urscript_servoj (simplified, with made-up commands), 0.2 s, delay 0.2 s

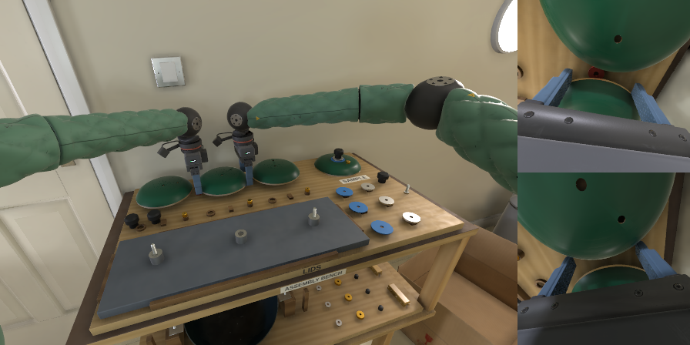R joints 102 17 -103 76 -77 83 -33, 905 39 53, 0 -1 -100, 100 0 0, 91. L joints 107 35 -111 84 104 -81 -45, 906 207 55, 0 1 -100, 100 0 0, 90. Torso joints 474. Base. Camera 182 187 455, 85 -23 -47, -28 -96 -4
right: servoj([1.7785, 0.2890, -1.8054, 1.3211, -1.3431, 1.4492, -0.5742])
right: rq_move(45)
left: servoj([1.8732, 0.6105, -1.9442, 1.4642, 1.8227, -1.4073, -0.7803])
left: rq_move(45)
set_torso([0.474])
set_base([0.000, 0.000, 0.0000])

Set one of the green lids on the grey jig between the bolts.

right: servoj([1.8373, 0.3050, -1.7799, 1.3695, -1.3077, 1.4876, -0.4677])
right: rq_move(46)
left: servoj([1.9284, 0.6142, -1.9225, 1.4769, 1.8579, -1.4561, -0.8507])
left: rq_move(46)
set_torso([0.472])
set_base([0.000, 0.000, 0.0002])
